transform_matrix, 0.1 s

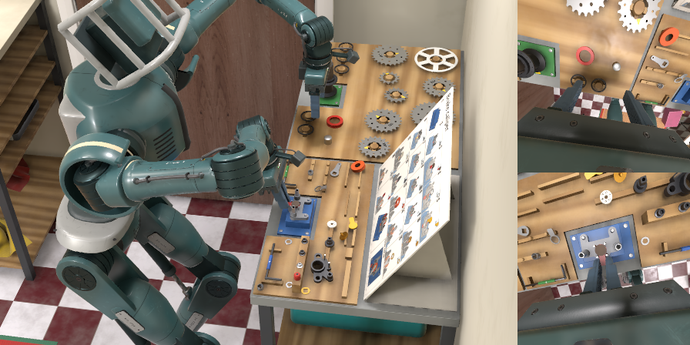R 374 -5 50, 29 0 -96, -2 -100 0, 9. L 418 290 111, 0 0 -100, -3 -100 0, 74. Base. Camera 630 -1411 1428, -16 73 -67, 98 17 -5
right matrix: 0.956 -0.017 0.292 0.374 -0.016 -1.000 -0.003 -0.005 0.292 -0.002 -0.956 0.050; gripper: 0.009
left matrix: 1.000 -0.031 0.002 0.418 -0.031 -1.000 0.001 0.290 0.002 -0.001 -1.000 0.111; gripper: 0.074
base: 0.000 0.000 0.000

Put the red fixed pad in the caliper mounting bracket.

right matrix: 0.956 -0.017 0.292 0.374 -0.016 -1.000 -0.003 -0.005 0.292 -0.002 -0.956 0.044; gripper: 0.020
left matrix: 0.958 -0.288 0.003 0.420 -0.288 -0.958 0.004 0.273 0.001 -0.005 -1.000 0.107; gripper: 0.037
